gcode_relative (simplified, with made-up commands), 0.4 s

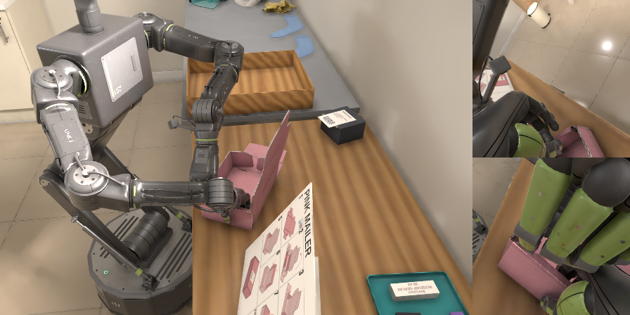R 512 -170 807, 0 0 -100, -12 99 0, 3, tips 15 38 123, 20 56 124, 5 55 124, -12 55 120, -27 55 109. L 445 -165 886, 15 13 -98, -11 99 11, 5, tips 15 -37 124, 21 -63 125, 4 -50 125, -13 -51 122, -27 -53 109. Base. Camera 855 -857 1639, -33 71 -62, 92 39 -3

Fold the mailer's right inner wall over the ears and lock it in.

T1 G91 G1 X0.0 Y0.0 Z0.0 A0.0 B0.0 C0.0 S0.0
T1 M100 (middle) 0.1 -1.2 -1.3
T1 M100 (ring) 0.9 -0.9 -0.6
T2 G91 G1 X-0.3 Y0.1 Z-0.5 A0.0 B0.0 C0.0 S2.3
T2 M100 (index) 0.0 5.0 0.1
